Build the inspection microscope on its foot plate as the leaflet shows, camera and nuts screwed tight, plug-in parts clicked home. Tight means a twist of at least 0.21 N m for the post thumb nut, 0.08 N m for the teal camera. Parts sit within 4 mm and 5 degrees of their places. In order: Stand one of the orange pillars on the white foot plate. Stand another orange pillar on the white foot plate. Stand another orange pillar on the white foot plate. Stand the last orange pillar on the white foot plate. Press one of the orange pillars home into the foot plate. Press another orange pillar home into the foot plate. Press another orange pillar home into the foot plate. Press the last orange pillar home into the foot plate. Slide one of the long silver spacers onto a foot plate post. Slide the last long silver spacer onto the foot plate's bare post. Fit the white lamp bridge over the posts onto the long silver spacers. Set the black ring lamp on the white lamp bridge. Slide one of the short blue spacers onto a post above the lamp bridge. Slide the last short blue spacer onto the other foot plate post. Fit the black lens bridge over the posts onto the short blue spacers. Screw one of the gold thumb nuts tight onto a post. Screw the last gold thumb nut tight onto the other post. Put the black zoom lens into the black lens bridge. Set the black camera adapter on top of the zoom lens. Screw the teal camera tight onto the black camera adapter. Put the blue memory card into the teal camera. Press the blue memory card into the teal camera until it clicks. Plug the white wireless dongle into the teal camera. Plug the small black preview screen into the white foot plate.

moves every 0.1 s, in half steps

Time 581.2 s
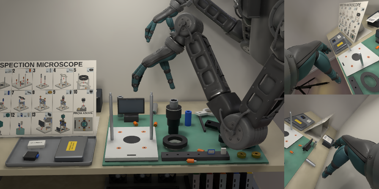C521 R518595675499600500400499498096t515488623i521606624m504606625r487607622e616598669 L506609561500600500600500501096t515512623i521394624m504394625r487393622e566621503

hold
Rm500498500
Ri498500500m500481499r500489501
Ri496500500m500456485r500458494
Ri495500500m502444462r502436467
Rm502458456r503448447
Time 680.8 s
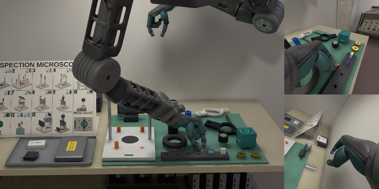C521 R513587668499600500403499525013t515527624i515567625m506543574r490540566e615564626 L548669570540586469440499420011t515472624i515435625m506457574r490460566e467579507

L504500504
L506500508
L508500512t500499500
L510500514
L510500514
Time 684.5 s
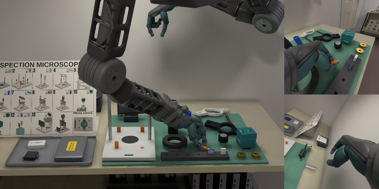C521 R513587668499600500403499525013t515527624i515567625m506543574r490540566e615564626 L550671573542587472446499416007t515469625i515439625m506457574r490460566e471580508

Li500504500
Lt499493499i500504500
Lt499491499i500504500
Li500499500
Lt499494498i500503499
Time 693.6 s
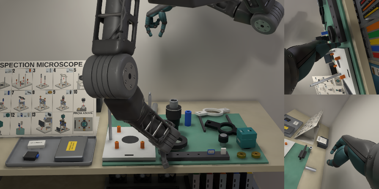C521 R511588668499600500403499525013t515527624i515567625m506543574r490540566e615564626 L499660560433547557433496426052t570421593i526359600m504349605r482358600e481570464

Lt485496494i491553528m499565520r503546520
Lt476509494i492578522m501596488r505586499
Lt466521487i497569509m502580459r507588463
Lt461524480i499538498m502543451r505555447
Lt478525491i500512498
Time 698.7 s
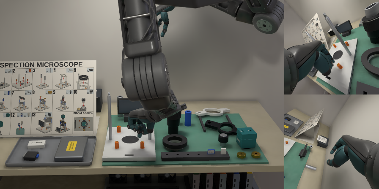C521 R513588668499600500403499525013t515527624i515567625m506543574r490540566e615564626 L496658568486597518561523424000t521456580i517451625m506457575r490460566e498570464

L404490502
L414498500500502500500
L442512499
L470524501
L492526500
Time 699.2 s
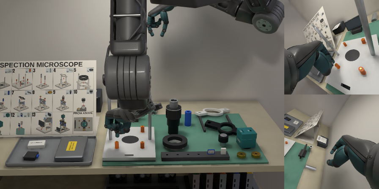C521 R513587668499600500403499525013t515527624i515567625m506543574r490540566e615564626 L476657569486597518560523423000t521456580i517452625m506457575r490460566e490570464

L498520500
L500516498
L500516498
L502516496
L502516494498500500500i500501500
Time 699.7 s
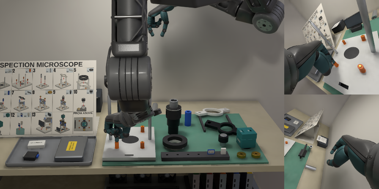C521 R513587668499600500403499525013t515527624i515567625m506543574r490540566e615564626 L476662569486597518560523424000t521456580i517452624m506457575r490460566e490571465

L504520492
L504522490496500498500i500499500
L504524490
L506524488
L506524488i500499500
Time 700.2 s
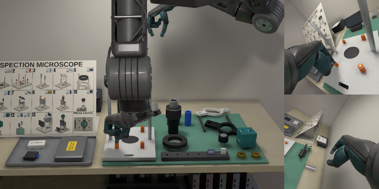C521 R513587669499600500403499525013t515527624i515567625m506543574r490540566e615564626 L476662569486597518560523424000t521456580i518454624m506457575r490460566e490571465

hold
hold
L508490498498504500500
L512460510500510500500
L521458530502522500500i500498501e472496497
L525478544500532500500i500499500e460504511
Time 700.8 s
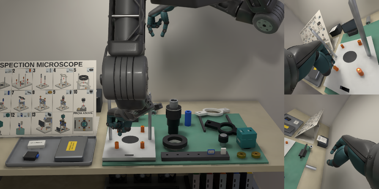C521 R513587668499600500403499525013t515527624i515567625m506543574r490540566e615564626 L479657572488597520552523418000t521456580i518454624m506457575r490460566e488570464

L531494549500538500500i500498501e456510525
L533500549500538500500e455512529
L533498549500540500500
L533498551500540498500
L533498549500540498500i499500500
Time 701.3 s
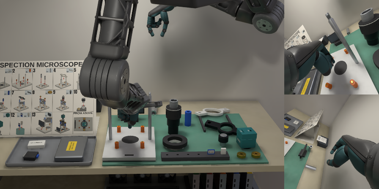C521 R513587668499600500403499525013t515527624i515567625m506543574r490540566e615564626 L487656585495597523521523405000t521456580i518452625m506457575r490460566e476573472

L531500547500540500500
L531498549500540500500
L531498549500538498500
L531498547500538498500
L527502541500534498500
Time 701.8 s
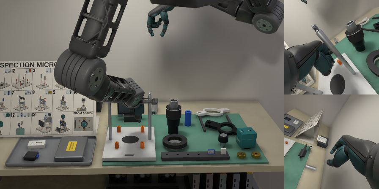C521 R513587668499600500403499525013t515527624i515567625m506543574r490540566e615564626 L495656597503597523488523403000t521456580i517452625m506457575r490460566e459574487

L517512530500524500500
L510524516500514500500
L506526506
L502522502
L500518498
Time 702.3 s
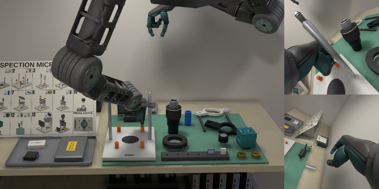C521 R513587669499600500403499525013t515527624i515567625m506543574r490540566e615564626 L496661600505597523480523405000t521456580i517452625m506457575r490460566e456574496

L500518496498500500500
L498518494
L496522490
L496528486496498502500
L496532486
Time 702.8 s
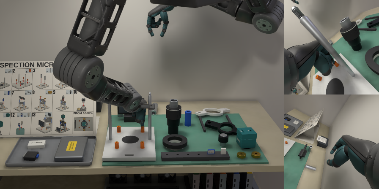C521 R513587669499600500403499525013t515527624i515567625m506543574r490540566e615564626 L497662600506597523480524405000t521456580i517452624m506457575r490460566e457574496

L496534484494498502500
L496536482i500499500
L496538482
Li500499501
Li500499500
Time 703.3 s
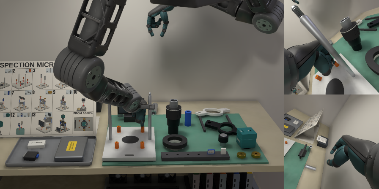C521 R513587669499600500403499525013t515527624i515567625m506543574r490540566e615564626 L497662600506597524480525405000t521456580i517453624m506457575r490460566e458574495

L496536482492500504500
hold
hold
Rt501500500
Rt515505500i500508501m500502504r500500502
Rt540524492i501537497m498511532r500499516 Li500501500
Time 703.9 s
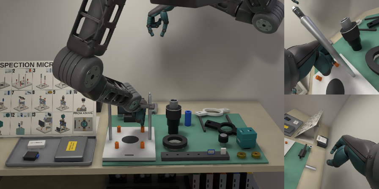C521 R513587669499600500403499525013t518528624i515569625m506543575r490540566e615564626 L497662601506597523480524405000t521456580i517452624m506457575r490460566e457574496

Rt550543477i504558486m497554551r497525548 Li500500501
Rt536557461i509562474m495598530r493576547 Li500501500
Rt503558455i508536480m500598496r493598519 Li500502500
Rt488539469i507516488r495582484 Li500499500
Rt491517486i504506494m503511492r499530485
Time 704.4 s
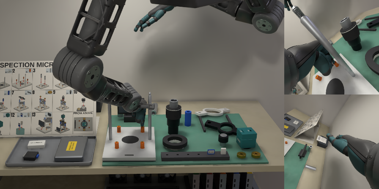C521 R513587669499600500403499525029t562598578i524637603m503648608r483632609e615564626 L497662601506597523480524405000t521456580i517452624m506457575r490460566e457574496

Rt496502500i499494506m501494505r500507494 Li500501500
Rt498485510i492464523m499457520r501477514 Li500497501
Rt489471514i490429526m500414501r504433512
Rt477458508i495421515m502408466r507407479 Li500500499
Rt468456495i499448502m502439453r506427453 Li500499500
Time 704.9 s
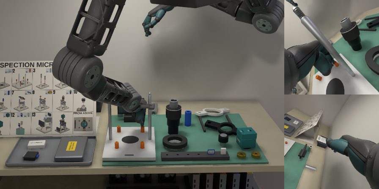C521 R513587669499600500403499525000t551583588i516590628m504582622r485593620e615564626 L496662600506597523480524405000t521456580i517451625m506457575r490460566e457574496

Rt477470493i501476497m502480467r504467454 Li499497501
Rt487483495i500495499m501497489r501494478 L496538482i500501500
Rt495496498i500497499m500499494r500499493 Li500501500
R500504496t497497499m500500495r500501495 L496532484i500498500
R492518480500494502500i500495499 L496496490496498502500i500499500e486494502
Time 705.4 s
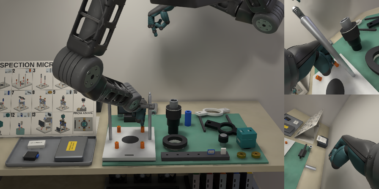C521 R513587669499600500403499525000t523547581i517551625m506543576r490540568e615564626 L497662600506597523480524405000t521456580i517452624m506457575r490460566e457574496

R481536462500488504500i501496499 L490456500496496502500
R469556445498482506500t499499499i501496499 L472422513496488500500i501506498
R461568437498478508500i500499500 L452410519494482500500i500503500
R459576429498476508500 L442414513492478498500i500500501
R459578425500476508500 L438416513492476498500i500500501
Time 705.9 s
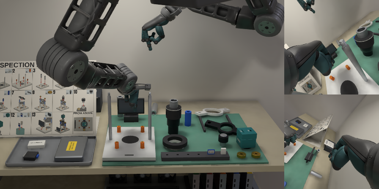C521 R505602655494600499401494509000t521545580i517548625m506543575r490541566e614566621 L488645602503598519491519402000t521456580i517452625m506457575r490460566e446568494

R457576427500476508500 L434418513490476498500e460470499
R457576427498474508500 L428424507490474500500i500501500e460468499
R457574429498474510500 L418442494490474500500i500499500
R459576429498476510500e472520487 L410462482490474498500
R459576427498476508500e468522485 L407480468490474498500
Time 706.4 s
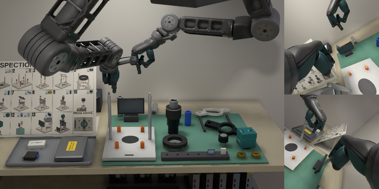C521 R494621637487599496402487488000t521545580i517548625m506543575r490541566e609570618 L468628602501599511514511402000t521456580i518454624m506457575r490460566e437560491

R457576427498476508500 L407492456490476500500
R457574429500476508500 L413500444490476500500i499498501
R457576429500476508500 L421502434490476498500
R457576427498476510500 L435500427492478498500
R457576429498476510500 L447500429492480500500
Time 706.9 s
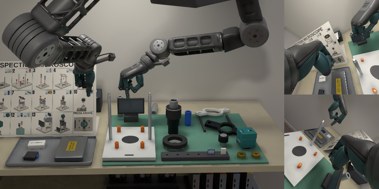C521 R482640618482598492408480467000t521545580i517548625m506543575r490541566e598576617 L447627587500600503535503406000t521456580i517452624m506457575r490460566e433551479

R461572431498476508500e442520495 L463502443494484500500e493468462
R463568437498478506500 L473502461496488500500
R473558457500486504500 L486500480498494500500
R488546480500492504500
R500532496
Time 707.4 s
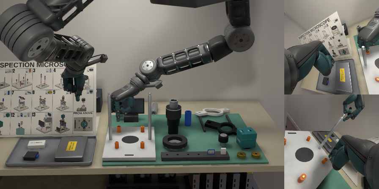C521 R474656605479597489415476454000t521545580i517548625m506543575r490541566e585579616 L441627578500600500543500410000t521456580i517452625m506457575r490460566e432546473

R500522500
R502518500
R504516500500500498500
R506516500 L500500500
R508520500500500496500
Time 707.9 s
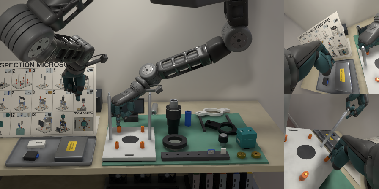C521 R474660605478597488415475453000t521545580i517548625m506543575r490541566e583580616 L441627578500600500543500410000t521456580i517452625m506457575r490460566e432546473

R512524498
R516528498
R518530498502500496500
R518532498
hold
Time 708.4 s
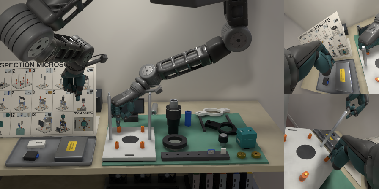C521 R474661605478597488415475454000t521545580i517547624m506543575r490541566e583580616 L441627578500600500543500410000t521456580i517452625m506457575r490460566e432546473

R518532498502498494500
hold
hold
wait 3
L504500496
hold
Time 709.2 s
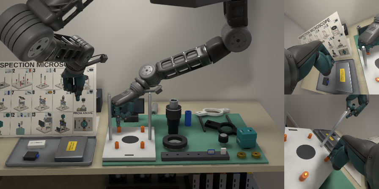C521 R474661605478597488415475454000t521545580i517548624m506543575r490541566e583580616 L441627578500600500543500410000t521456580i517452625m506457575r490460566e432546473

L504502498
Ri500501500
hold
R514516500502500496500
R506488500502500500500
R502472500
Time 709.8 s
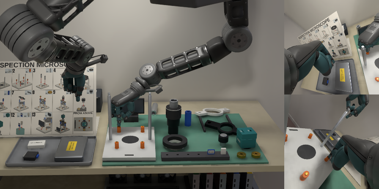C521 R475660605479597489415476453000t521544580i517547624m506543575r490541566e584580616 L441627578500600500543500410000t521456580i517452625m506457575r490460566e432547473

R496466502
R496476502i500501500
hold
hold
Ri500501500
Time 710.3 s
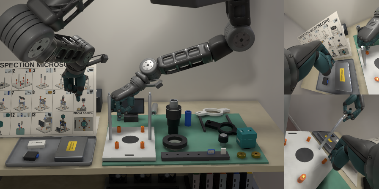C521 R474655605478597489415476453000t521544580i518546624m506543575r490541566e586579617 L441627578500600500543500410000t521456580i517452625m506457575r490460566e432546473

hold
Rt500500502i499504501
Rt500500515i498518505
Rt497484537i497540505
Rt495456542i497547502
Rt495445527i499545496
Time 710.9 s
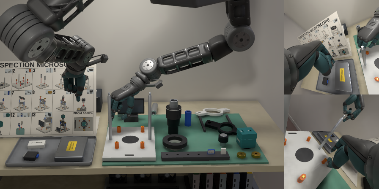C521 R474655605478597489415476453016t518530615i515579629m506543575r490541566e586579617 L441627578500600500543500410000t521456580i517452625m506457575r490460566e432546473

Rt497459508
Rt499480498
hold
hold
R500488512494506498500t500511501i500489502 L484500480
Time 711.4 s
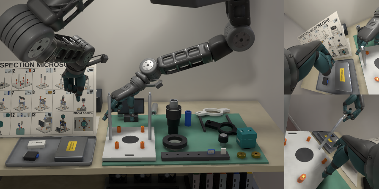C521 R474655605478597489415476453071t515488623i515606624m506543575r490541566e586579617 L441627578500600500543500410000t521456580i517452625m506457575r490460566e432546473

R501472528490514496500 L467500459
R501458544486520492500t500514501i500487501 L451500441
R501450552484524490500t500512500i500489500 L449500437
R501450560482528488500t500512500i500490500e514496500 L455500445
R503454562480530488500t500512500i500489500 L467502459
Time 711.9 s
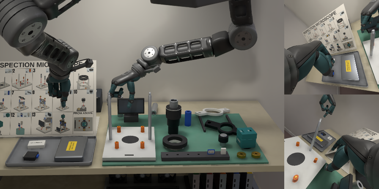C521 R475644617482596479406477475040t515509625i515585626m506543575r490541566e589578618 L430627564500600500543500410000t521456580i517452625m506457575r490460566e431536463

R503464566480530488500t500511500i500489500 L484502478
R503472574480528490500t500502500i500498500m500500499
R502484578482528490500t500507499i501494499m500500497r500500498 L500500502
R504494580482528488500t500502500i500497500m500500499r500499500
R504500582480528488500t500498500i500499500m500500501r500500501
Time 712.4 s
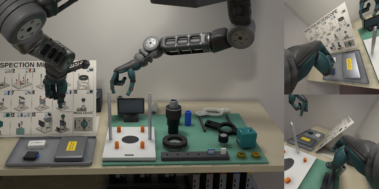C521 R476638634484593468401484501027t515518624i516576625m506543573r490540565e589578621 L428627562500600500543500410000t521456580i517452625m506457575r490460566e431534461

R504500584480528488500t500503500i500495500m500500501r500500501
R504500584482530490500t500501500i500499500m500500501
R504502580482530490500
R503510572482526490500t500499500i500502500
R499516560484522490500
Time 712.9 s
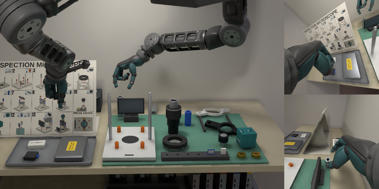C521 R477639655483587454404496529026t515518624i515575626m506543574r490540566e584577627 L428627562500600500543500410000t521456580i517452625m506457575r490460566e431534461

R497524528492514494500
R496528500498506498500
R498522488
hold
hold
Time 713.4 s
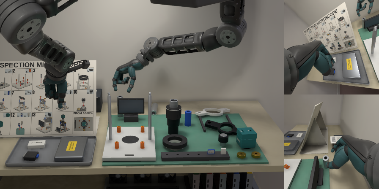C521 R476643657482586453406498533027t515518624i515576625m506543574r490540566e581578627 L428627562500600500543500410000t521456580i517452625m506457575r490460566e431534461

hold
hold
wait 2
L498500502
hold
hold
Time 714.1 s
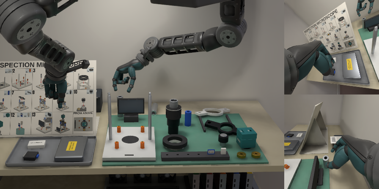C521 R476643657482587453406498533027t515518624i515576625m506543574r490540566e581578627 L428627563500600500543500410000t521456580i517452625m506457575r490460566e431534462

hold
R496514494
R494526486498500498500
R492534480
R494532482
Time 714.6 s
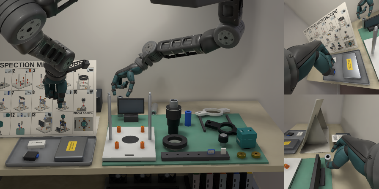C521 R475648654483586453406499533027t515518624i515576625m506543574r490540566e579578626 L428627563500600500543500410000t521456580i517452625m506457575r490460566e431534462

R496530484 L500500500
R496524486
R498514492
hold
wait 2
Rt500505500i500495500
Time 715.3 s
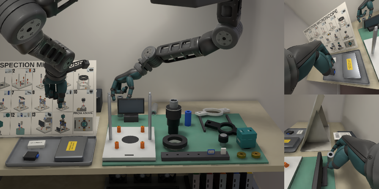C521 R474653652483586453406499533027t515518624i515576625m506543574r490540566e577579625 L428627563500600500543500410000t521456580i517452625m506457575r490460566e431534462

hold
Rt500505500i500495500
Rt500504500i500495500
Rt500504500i500495500
Rt499504500i499495500
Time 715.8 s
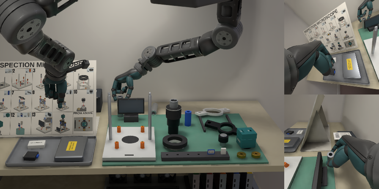C521 R474653652483586453406499533017t515524624i516568626m506543574r490540566e577579625 L428627563500600500543500410000t521456580i517452625m506457575r490460566e431534462

Rt500504500i500495500
Rt500504500i500494500
Rt500505500i500494500
Rt500503499i500496499
Rt500509498i501491497m500500498r500500498
